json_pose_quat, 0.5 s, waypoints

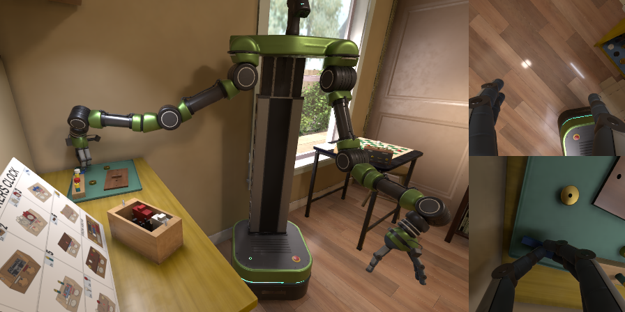R 223 -928 855, 2 1 -100, 62 79 2, 0, tips 0 -9 145, 12 3 144, -12 13 147. L 613 282 663, 22 -6 -97, -25 -97 0, 126, tips 0 75 145, 12 -74 147, -12 -74 147. Base. Camera 1159 -273 1258, -94 2 -34, 1 100 3
{"right": {"position": [0.223, -0.928, 0.855], "rotation": [0.009, 0.327, 0.945, 0.008], "gripper": 0.000, "thumb": [0.000, -0.009, 0.145], "index": [0.012, 0.003, 0.144], "middle": [-0.012, 0.013, 0.147]}, "left": {"position": [0.613, 0.282, 0.663], "rotation": [0.015, 0.985, -0.124, 0.116], "gripper": 0.126, "thumb": [0.000, 0.075, 0.145], "index": [0.012, -0.074, 0.147], "middle": [-0.012, -0.074, 0.147]}, "base": [0.000, 0.000, 0.000]}

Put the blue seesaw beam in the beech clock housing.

{"right": {"position": [0.222, -0.928, 0.866], "thumb": [0.000, -0.001, 0.141], "index": [0.012, 0.001, 0.143], "middle": [-0.012, 0.001, 0.143]}, "left": {"position": [0.613, 0.282, 0.674]}}
